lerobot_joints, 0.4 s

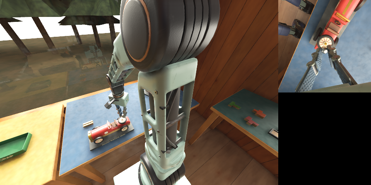R joints -1 7 4 127 -2 45 51, 384 24 157, 1 -1 -100, 70 71 0, 18. Torso joints 331. Base. Camera -5 97 676, 68 -34 -65, -45 -89 0
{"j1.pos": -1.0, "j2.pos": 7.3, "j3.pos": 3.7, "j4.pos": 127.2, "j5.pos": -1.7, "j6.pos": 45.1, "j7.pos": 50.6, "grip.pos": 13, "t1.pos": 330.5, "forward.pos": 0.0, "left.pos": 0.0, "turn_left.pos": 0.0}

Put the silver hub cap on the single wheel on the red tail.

{"j1.pos": -1.6, "j2.pos": 8.3, "j3.pos": 4.2, "j4.pos": 127.7, "j5.pos": -1.4, "j6.pos": 43.6, "j7.pos": 51.6, "grip.pos": 6, "t1.pos": 330.5, "forward.pos": 0.1, "left.pos": 0.0, "turn_left.pos": 0.0}
